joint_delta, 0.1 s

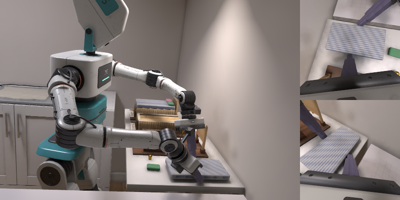R joints 60 60 -66 85 -85 46 -29, 620 -286 933, 52 46 -72, 67 -74 0, 0. L joints 84 -4 -89 53 -96 64 2, 594 -128 938, 23 -33 -92, -82 -57 0, 0. Torso joints 396. Base. Camera 518 -1215 1473, -12 96 -27, 98 15 10

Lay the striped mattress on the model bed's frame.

R504498500502502505501500 L503498502500501500500501 B500500500
